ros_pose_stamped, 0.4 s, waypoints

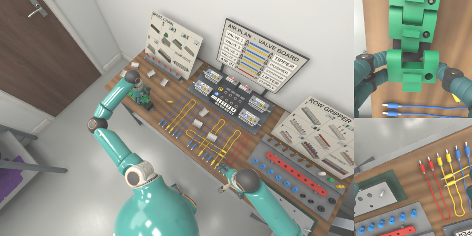R 372 11 1088, 0 0 -100, 0 100 0, 126, tips 0 -75 146, 12 74 147, -12 74 147. L 236 661 953, 0 -1 -100, 92 39 0, 49, tips 0 33 145, 12 -33 147, -12 -33 146. Base. Camera 203 96 1905, 14 34 -93, 86 -51 -6
right_pose: {position: {x: 0.3716, y: 0.0107, z: 1.0876}, orientation: {x: -0.001, y: -1.000, z: -0.001, w: 0.000}}
right_gripper: {position: 0.1261}
right_thumb: {thumb_x: 0.0000, thumb_y: -0.0749, thumb_z: 0.1456}
right_index: {index_x: 0.0115, index_y: 0.0736, index_z: 0.1467}
right_middle: {middle_x: -0.0115, middle_y: 0.0736, middle_z: 0.1467}
left_pose: {position: {x: 0.2364, y: 0.6612, z: 0.9527}, orientation: {x: 0.553, y: 0.833, z: -0.003, w: 0.005}}
left_gripper: {position: 0.0493}
left_thumb: {thumb_x: 0.0000, thumb_y: 0.0330, thumb_z: 0.1449}
left_index: {index_x: 0.0115, index_y: -0.0333, index_z: 0.1465}
left_middle: {middle_x: -0.0115, middle_y: -0.0334, middle_z: 0.1464}
base: {forward: 0.0000, left: 0.0000, turn_left: 0.000}

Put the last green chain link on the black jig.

right_pose: {position: {x: 0.3719, y: 0.0108, z: 1.0876}, orientation: {x: -0.001, y: -1.000, z: 0.000, w: 0.000}}
left_pose: {position: {x: 0.2321, y: 0.6615, z: 0.9484}, orientation: {x: 0.572, y: 0.820, z: -0.002, w: 0.005}}
left_gripper: {position: 0.0348}
left_thumb: {thumb_x: 0.0000, thumb_y: 0.0033, thumb_z: 0.1350}
left_index: {index_x: 0.0115, index_y: -0.0084, index_z: 0.1396}
left_middle: {middle_x: -0.0115, middle_y: -0.0096, middle_z: 0.1396}
